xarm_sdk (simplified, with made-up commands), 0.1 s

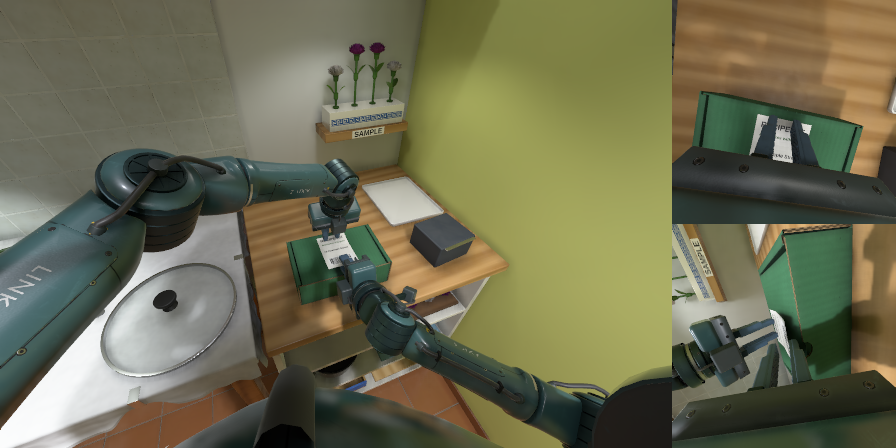R 477 -83 97, 92 17 -35, -34 -7 -94, 16. L 585 -64 90, 29 5 -96, 18 -98 0, 20. Base. Head -8 42. Camera 111 -11 548, 74 -10 -66, -14 -99 0
right.set_servo_cartesian([477.2, -83.3, 96.8, -110.5, -0.3, -79.5])
right.set_gripper_position(124)
left.set_servo_cartesian([585.1, -63.6, 89.9, 179.9, -16.8, 10.1])
left.set_gripper_position(157)
base.move(0.0, 0.0, 0.0)
head.move(-7.9, 41.6)

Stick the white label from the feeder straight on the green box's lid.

right.set_servo_cartesian([458.2, -103.5, 104.5, -110.5, -0.3, -79.5])
right.set_gripper_position(219)
left.set_servo_cartesian([583.5, -64.9, 93.4, 179.6, -16.7, 10.1])
left.set_gripper_position(153)
base.move(-0.1, -0.2, 0.0)
